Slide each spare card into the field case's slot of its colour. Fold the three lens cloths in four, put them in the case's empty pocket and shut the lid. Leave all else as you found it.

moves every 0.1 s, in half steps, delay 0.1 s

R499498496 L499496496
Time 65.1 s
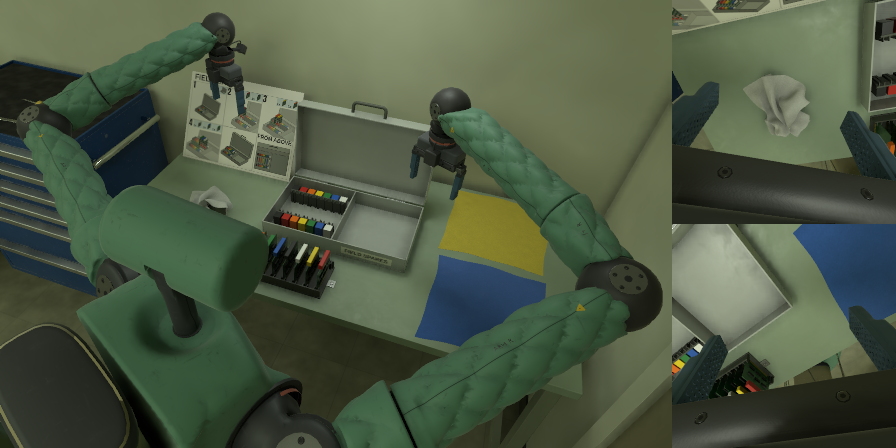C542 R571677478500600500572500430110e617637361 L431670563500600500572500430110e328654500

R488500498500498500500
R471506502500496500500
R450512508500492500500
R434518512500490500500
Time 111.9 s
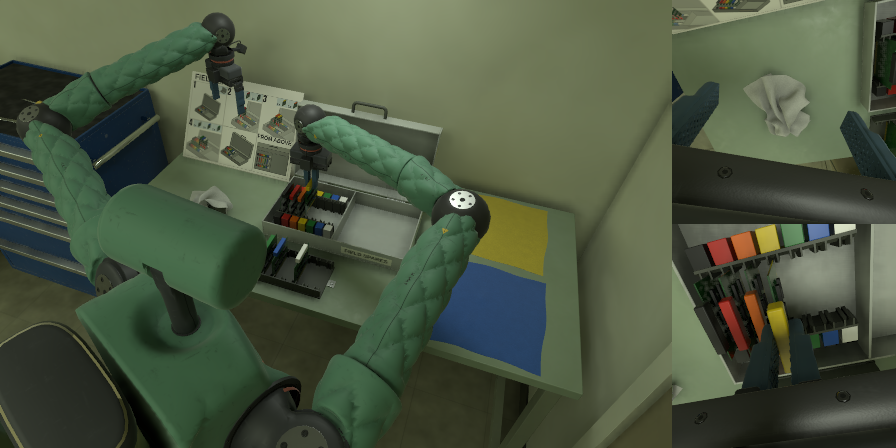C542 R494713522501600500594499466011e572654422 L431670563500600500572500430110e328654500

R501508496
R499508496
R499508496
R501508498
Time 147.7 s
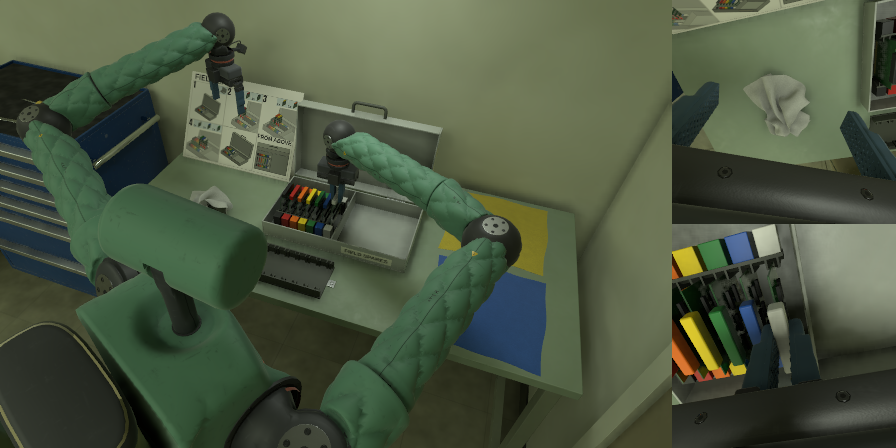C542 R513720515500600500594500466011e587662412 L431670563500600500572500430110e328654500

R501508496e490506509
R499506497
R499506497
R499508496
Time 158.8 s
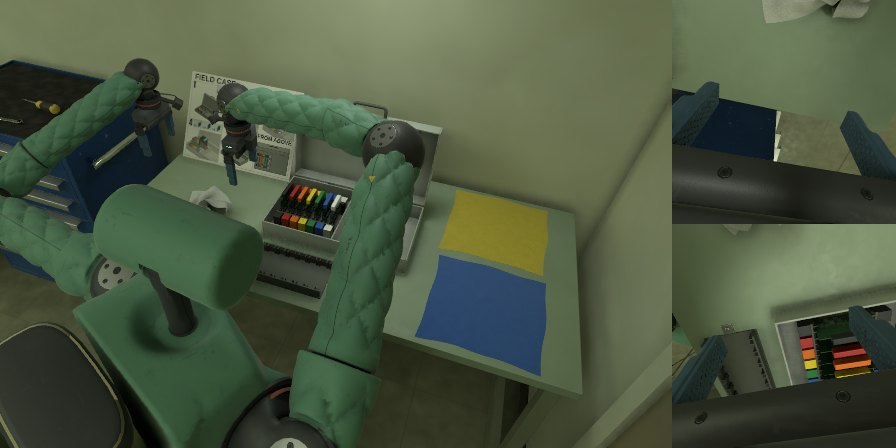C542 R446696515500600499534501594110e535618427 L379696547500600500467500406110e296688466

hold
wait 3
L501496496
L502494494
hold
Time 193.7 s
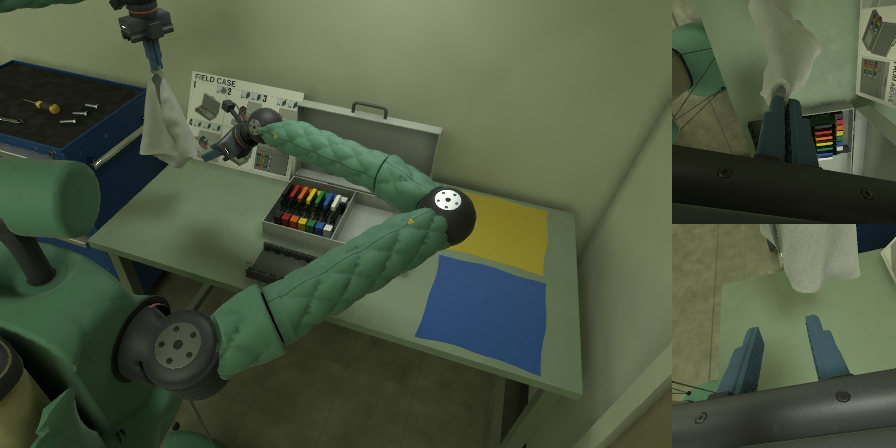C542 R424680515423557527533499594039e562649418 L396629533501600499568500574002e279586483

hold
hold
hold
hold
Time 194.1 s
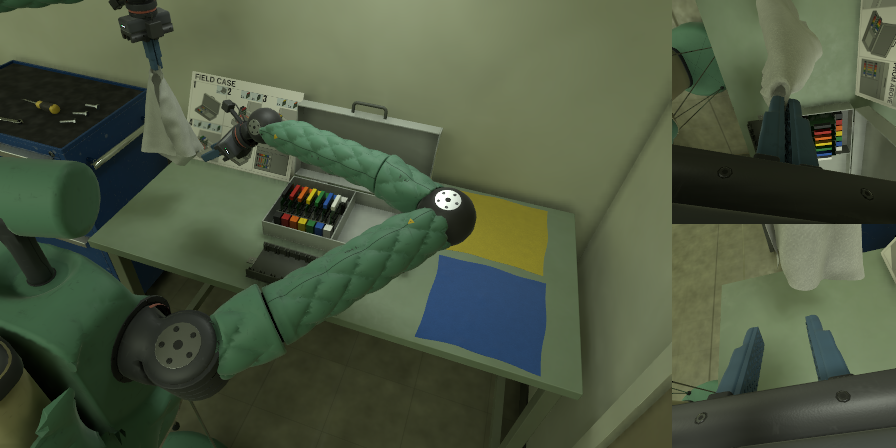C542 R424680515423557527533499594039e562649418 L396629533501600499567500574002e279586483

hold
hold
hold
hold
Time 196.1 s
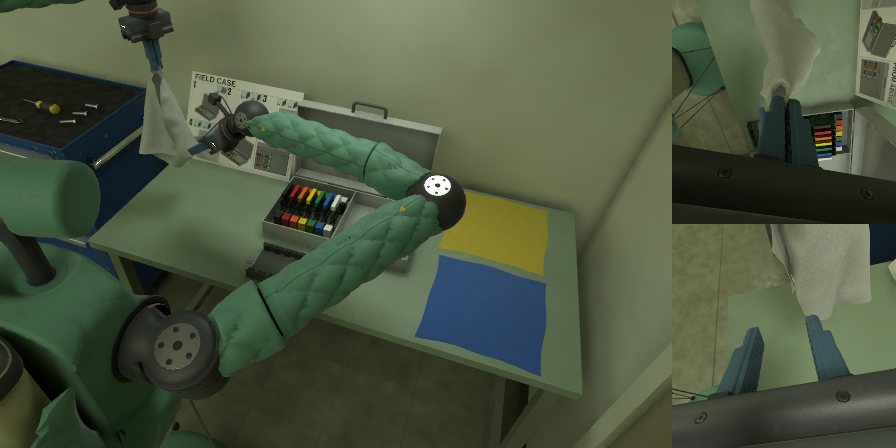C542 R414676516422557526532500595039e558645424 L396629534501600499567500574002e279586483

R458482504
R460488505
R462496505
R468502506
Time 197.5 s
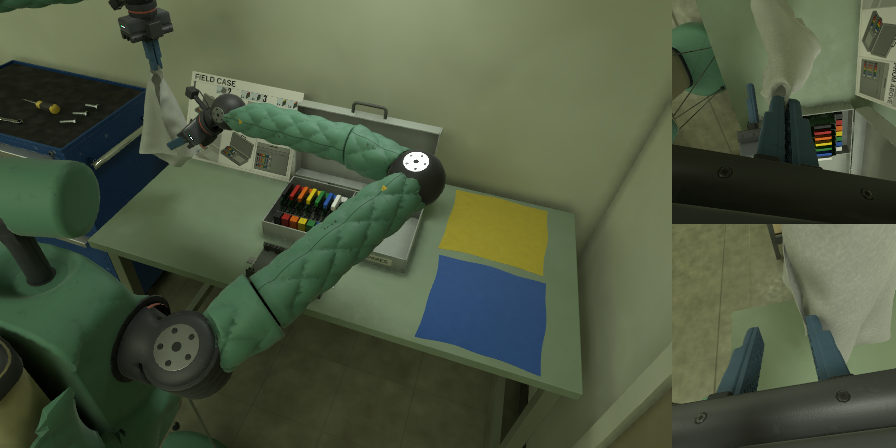C542 R401674519422557525531500595039e549639435 L395629534501600499567500574002e279586483

hold
hold
hold
hold
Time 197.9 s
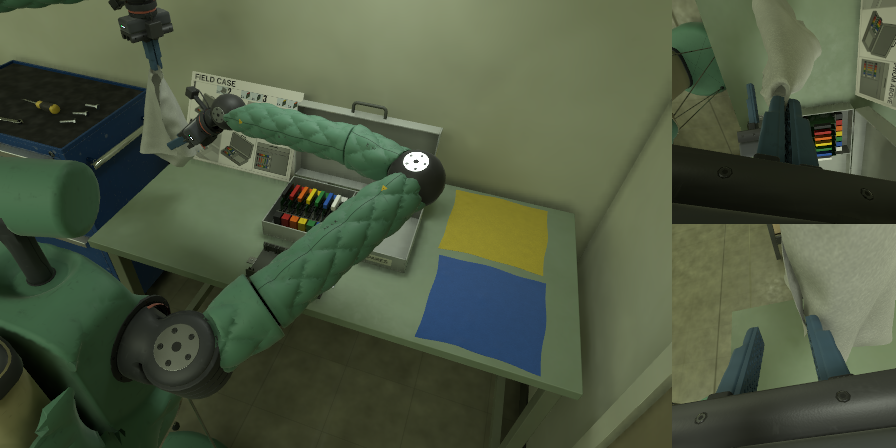C542 R401674519422557525531500595039e549639435 L395629534501600499567500574002e279586483

hold
R499498497
R494498498
R490500499
R487500500
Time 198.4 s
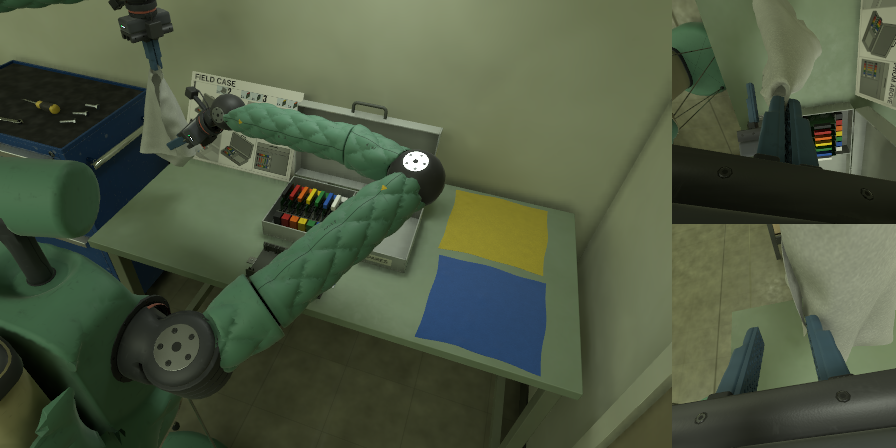C542 R401674519422557525531500595039e548639435 L396629534501600499567500574002e279586483

R485502501
R485502501
R484502503
R484502503501500498500
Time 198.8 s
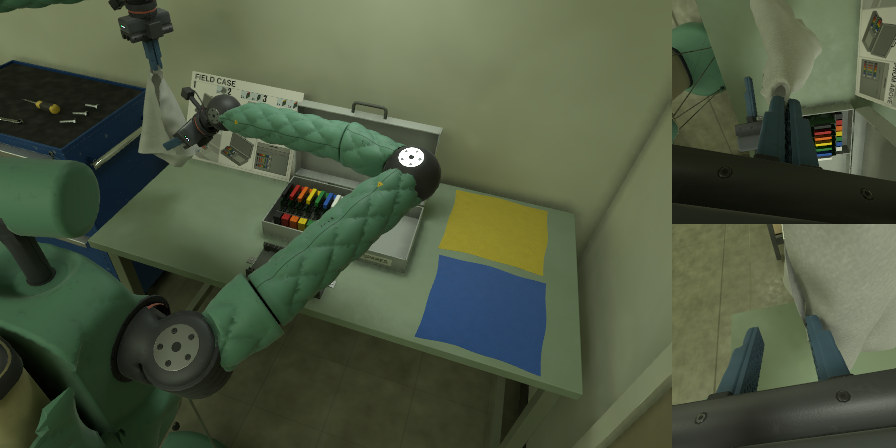C542 R398675520422557525531500595039e546638438 L395629534501600499567500574002e279586483

R485504501
R487506500
R489510500
R491512501
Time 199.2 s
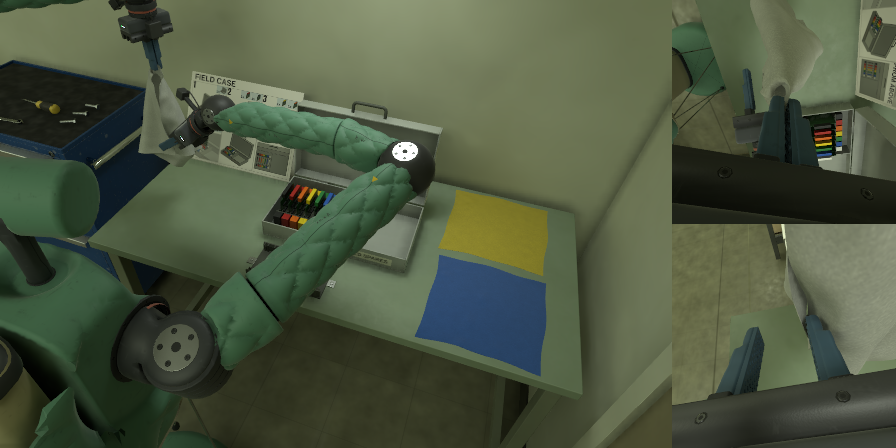C542 R394676521422558525531500595039e544636440 L395629534501600499567500574002e279586483

R494512498
R497512497
R499512497
R499514497
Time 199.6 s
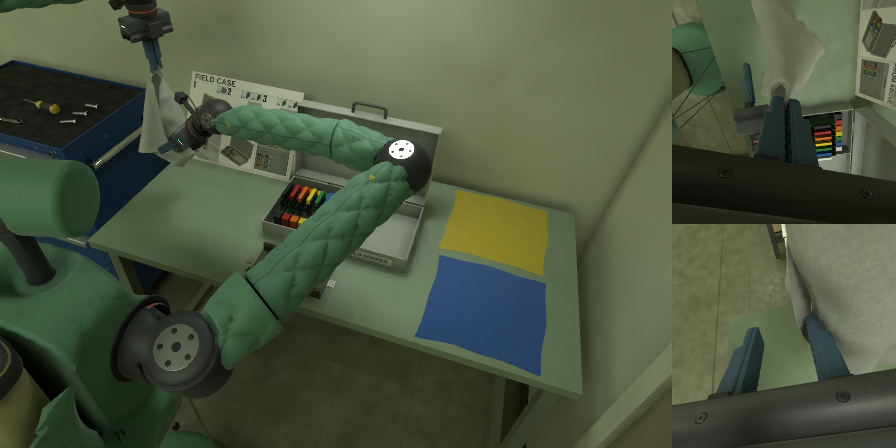C542 R393679521422558525531500595039e543637442 L395629534501600499567500574002e279586483

R497516497
R497514497
R499512497
R499510497
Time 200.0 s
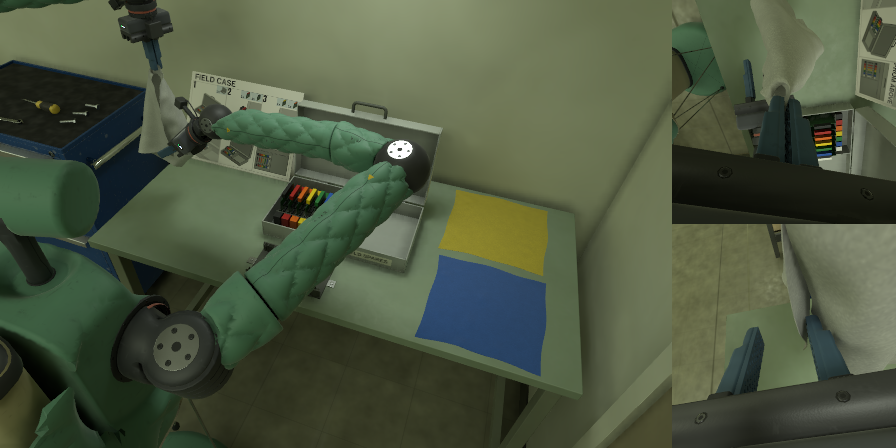C542 R392683521422558525531500595039e542637443 L395629534501600499567500574002e279586483

R499508497
R499506497
hold
hold
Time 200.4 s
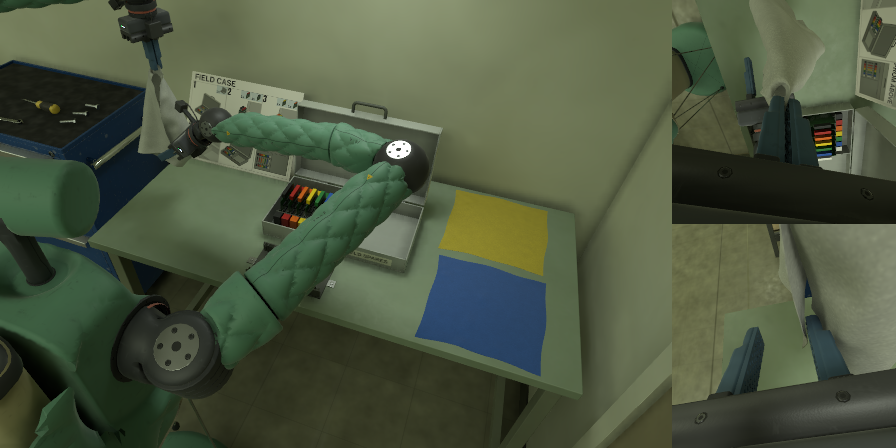C542 R392685522422558525531500595039e542638443 L395629534501600499567500574002e279586483

hold
R503496499500500500461
R501498503
R502498505
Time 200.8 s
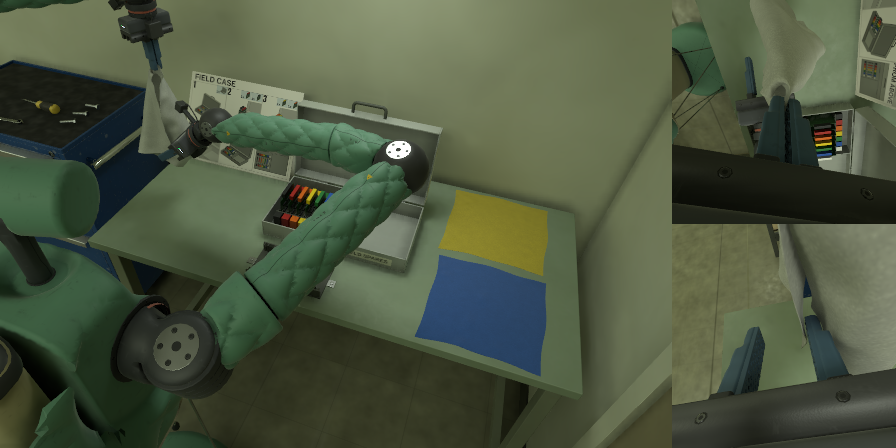C542 R392686522422558525531500595027e542638443 L395629534501600499567500574002e279586483

R500498506
R500498506
R501498504501500503500
R502498505
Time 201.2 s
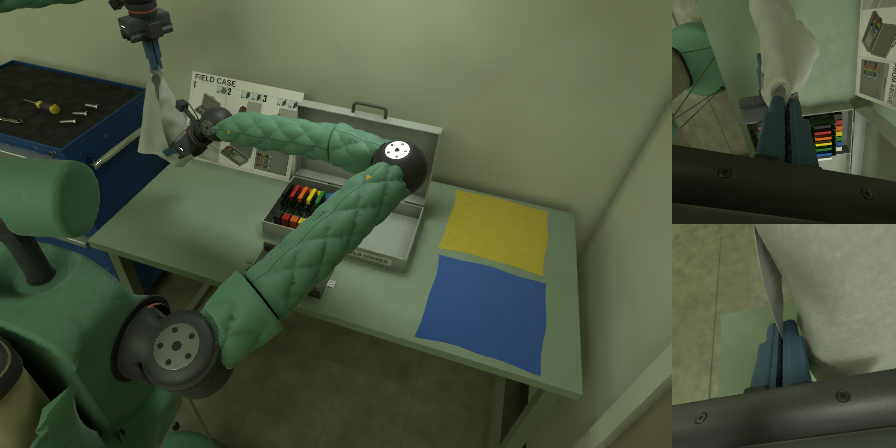C542 R392686524422558525531500595002e541639444 L395629534501600499567500574002e279586483

R502498505
hold
hold
hold
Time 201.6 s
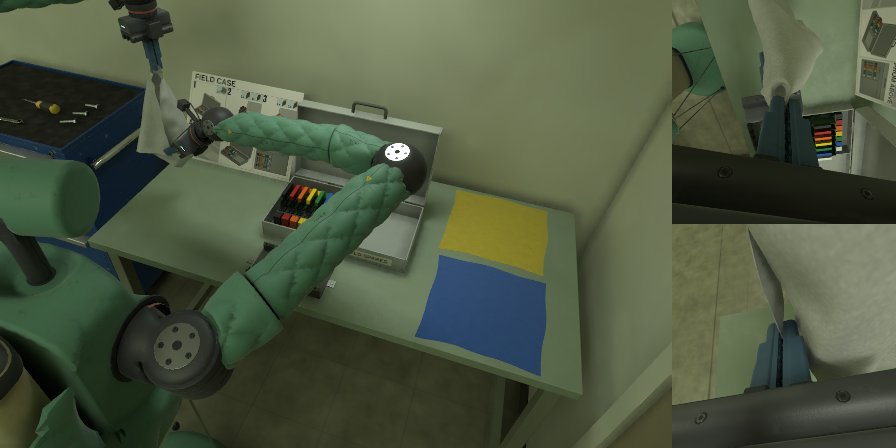C542 R392686525422557525531500595002e541641445 L395629534501600499567500574002e279586483

hold
hold
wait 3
R498494493499500496500 L501498503502498501500
R494490487497500490500 L501500509502494501500
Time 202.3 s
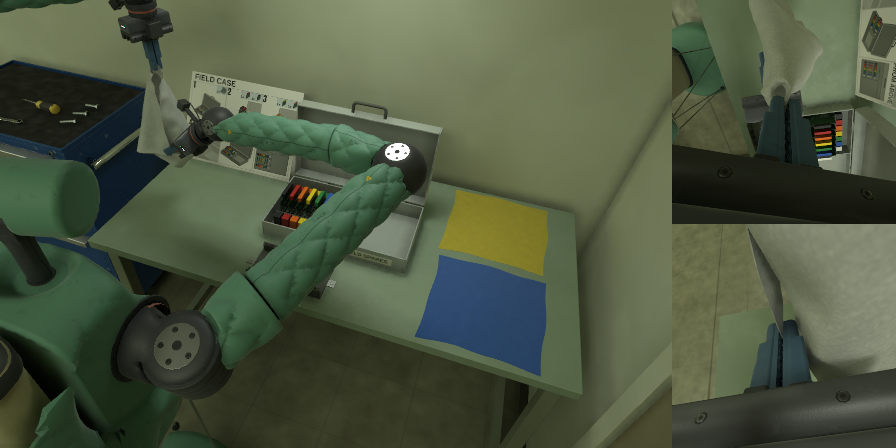C542 R392686525422557525531500595002e541640445 L395629534501600499567500574002e279586483

R488486481497498486500 L501502515500492500500e516514525
R485484478495498483500 L502502518500490500500e516522533
R485482476494498481500 L503506522500488500500e517524536
R484480475495498479500e458432504 L502508524500486500500e516522531
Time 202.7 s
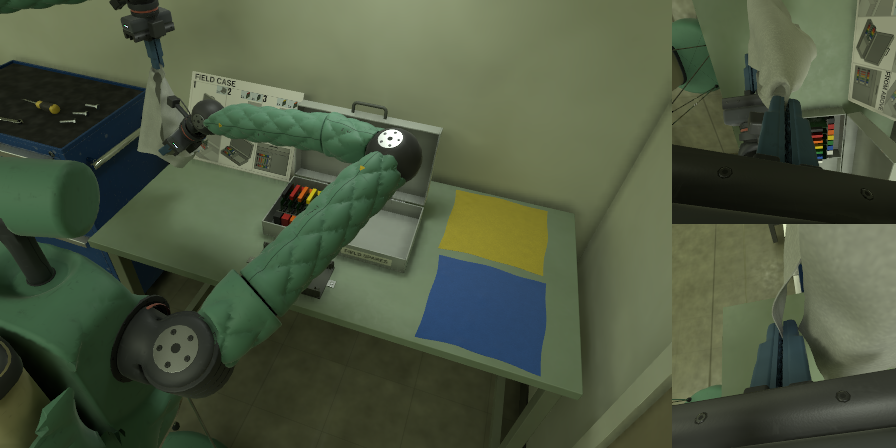C542 R389684522428565523530500595002e537633445 L396630537500600500562500578002e280588485

R484478475495498477500e448416498 L501508526500486500500e518518528
R482474474495498477500e440408495 L500508523500486500500e520512522
R485476476495498479500e441416494 L501508522502486501500
R485476478495498479500e437420492 L503510522502486501500
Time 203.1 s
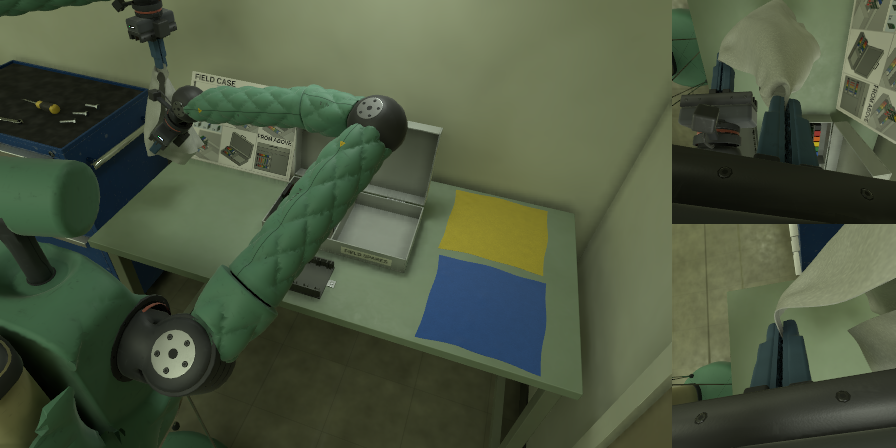C542 R386680517439576519529499596002e527614444 L395633543500600499554500584002e281590489

R487474478495498479500e431420490 L503514522502486501500
R486474480495498479500e428424487 L500516523500486500500
R485472482495498479500e429432490 L499514521500486500500
R485472482495498479500e436448496 L501516520500484500500
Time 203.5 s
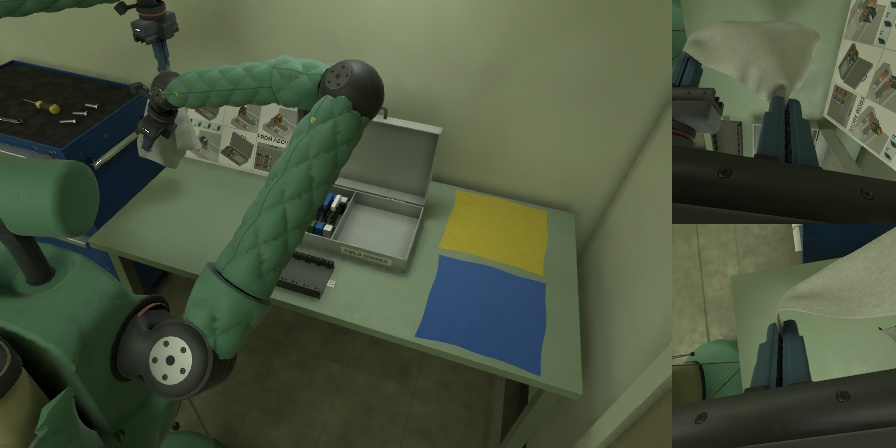C542 R383675513450585515527499596002e514595439 L395636549500600500545500589002e283591490

R487470483495498479500e444464501 L500516519502484501500
R489470483495498479500e449474505 L500518519502486501500
R486470485495496479500e448476509 L500518517500486500500
R486468486495498479500e448478509 L498518516500486500500
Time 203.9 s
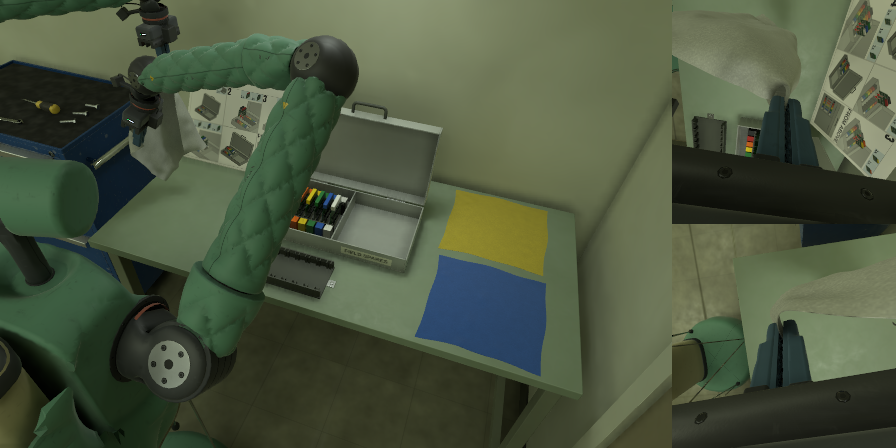C542 R380670511463592511525499597002e502584436 L395640553500600500536500593002e284591491

R486468486493498478500e446480508 L498520516500484500500
R488466487495498479500 L496520516500484500500
R490466488495496479500 L498520512502484501500
R489466490495498479500 L498522512502486501500
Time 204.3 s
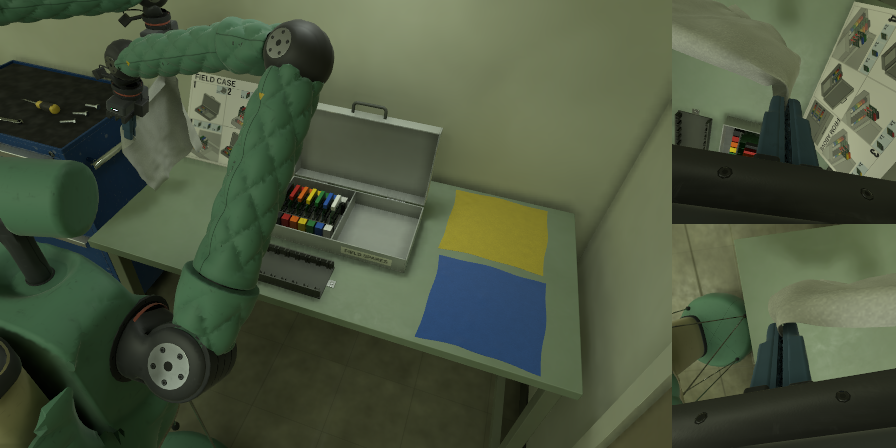C542 R377664509477597506523499597002e491578435 L394645557500600500525500597002e285592492

R491468490495498479500 L497522509500486500500
R490466492495498479500 L496522511500486500500e504526525
R492468493496498482500 L497520508500486500500e501532528
R492472493497498484500 L498520506502488501500e501532528
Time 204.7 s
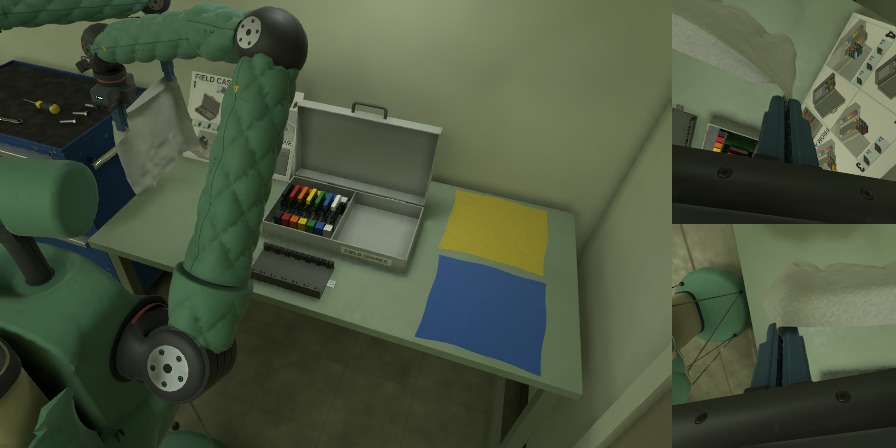C542 R374657507492600502522500598002e480573434 L393650560500600500515500599003e285594494

R496476494498498489500 L499514504502492501500
R498482495497498490500 L500508500500494500500
R499488496 L501502498
hold
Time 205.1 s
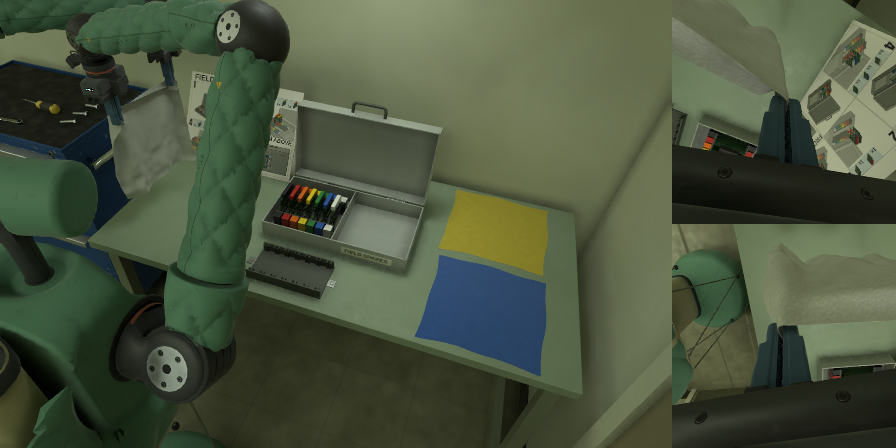C542 R373653507500600500521500598002e473570433 L393653561499600500509500600002e284598497

hold
hold
hold
hold
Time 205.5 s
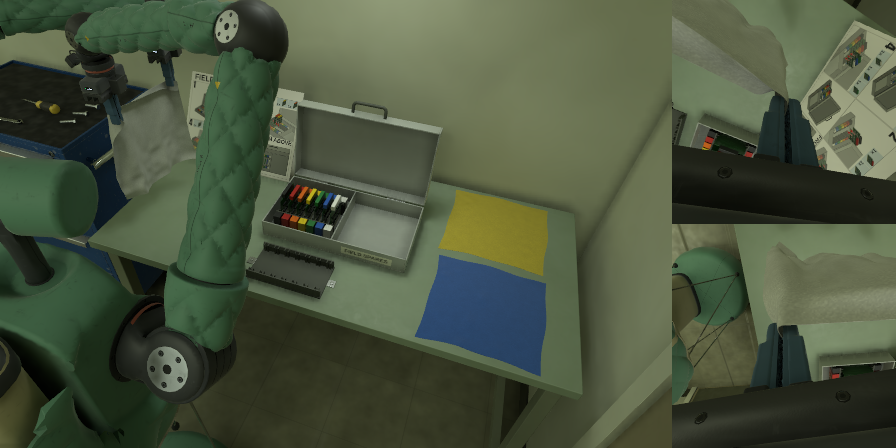C542 R373653507501600500521500598002e473570433 L393654561499600499509501600002e284598497

hold
hold
hold
hold
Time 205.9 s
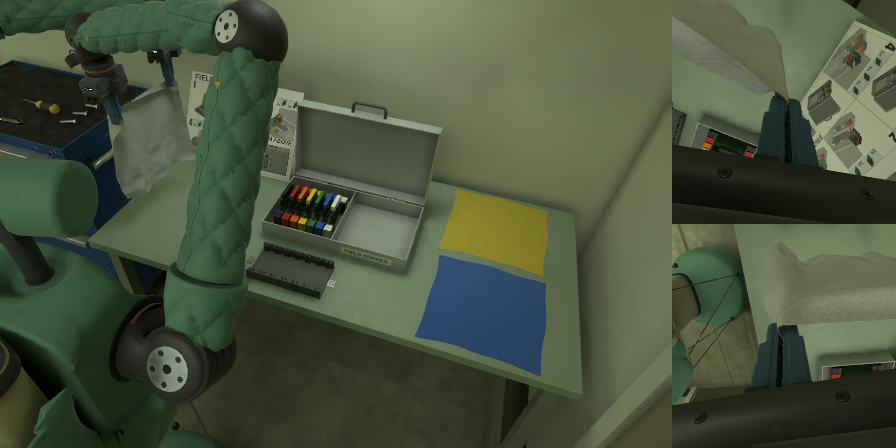C542 R373653507501600500521500598002e473570434 L392654561499600499509501600002e284598497

hold
hold
hold
hold
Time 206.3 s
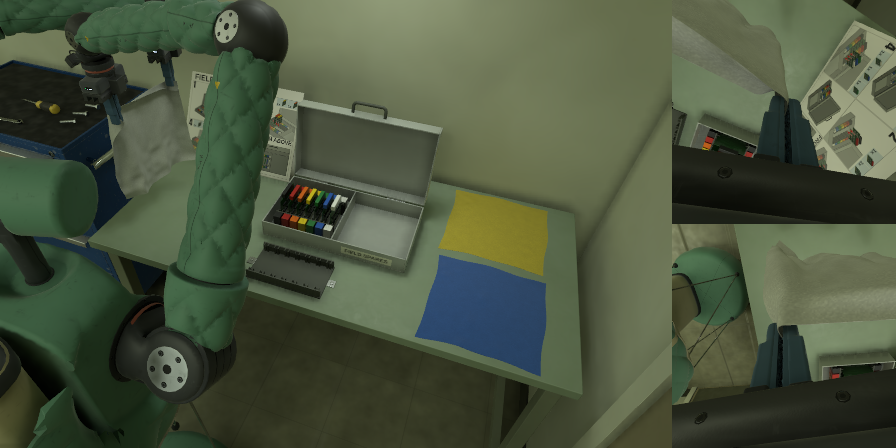C542 R373653507501600500521500598002e473570434 L392654561499600499509501600002e284598497

hold
hold
hold
hold
R492504499 L493500502
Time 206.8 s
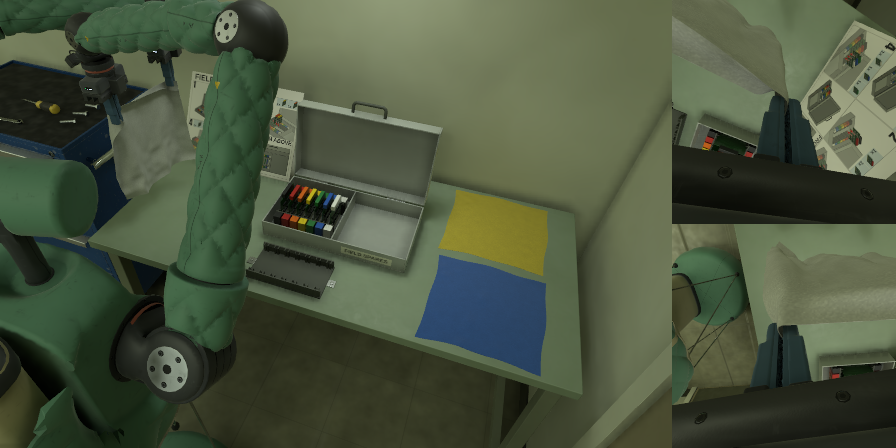C542 R373653507501600500521500598002e473570434 L392654561499600499509501600002e284598497

R482510504 L483508505
R469518508 L471514509503500499500
R462522510 L464518511
R458526510 L457522512
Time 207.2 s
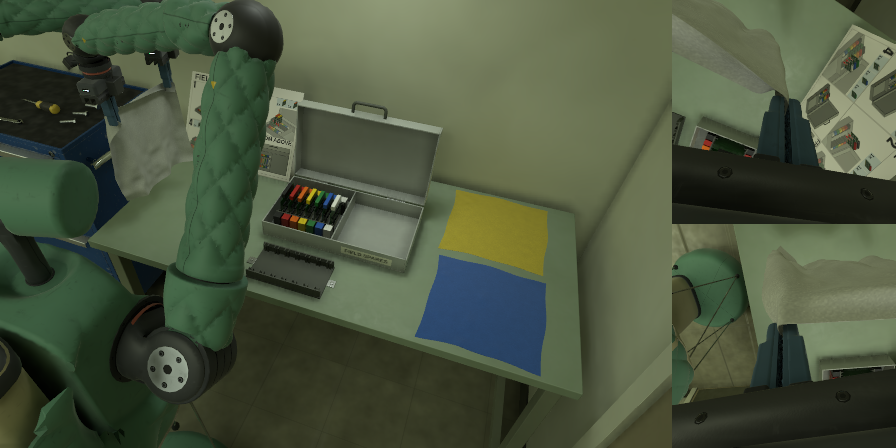C542 R370655509501600500521500598002e469571436 L389656562500600500509500600002e281600497

R457526512 L455524512e476524506
R457526512 L457526512e477522505
R459528513501498503500 L460526511e476526506
R464536511 L465532509e474546518
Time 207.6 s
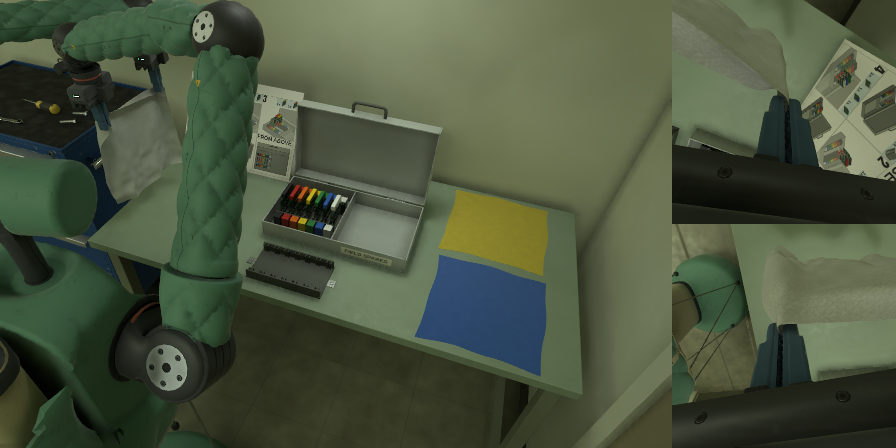C542 R361661512501600500521500598002e461573441 L380661565500600500509500600002e274603496

R472542507 L474540508e474558525
R487548502499500502500 L488548504e486550527
R501552498 L503550499e498534523
R515550493 L516546491e510522520
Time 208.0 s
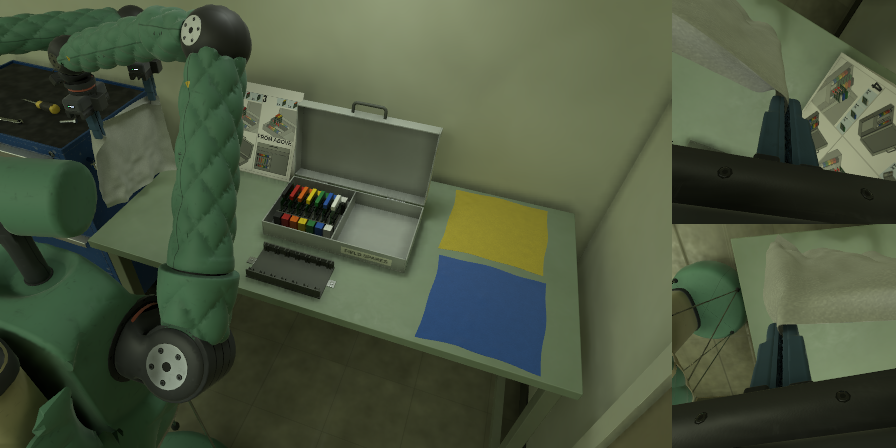C542 R355670514500600500521500598002e456577446 L374670567500600500509500600002e268612499

R522550487 L524548487e514520520
R526544486 L526544488e518516521
R528544487 L528542487e522516523
R530542487 L530542487e523514523
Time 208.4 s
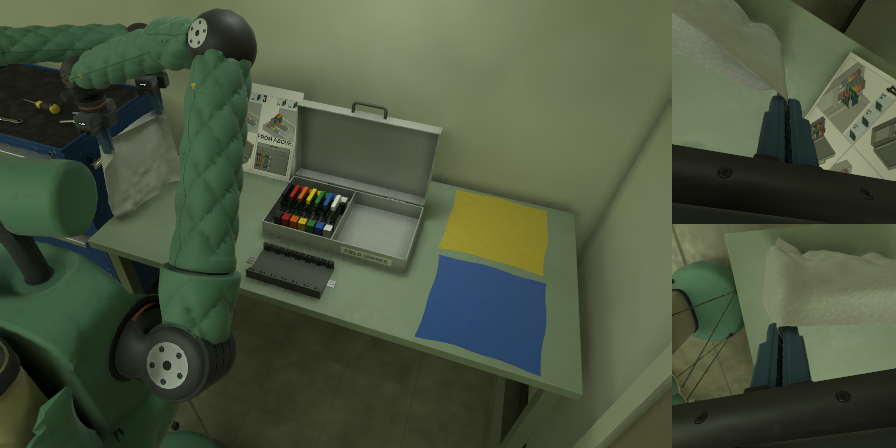C542 R359680513500600500521500598002e458579448 L378680566500600500509500600002e270615501

R533542484 L534542487
R538538484 L537538486
R538538484 L538536484
R538538484 L538536484
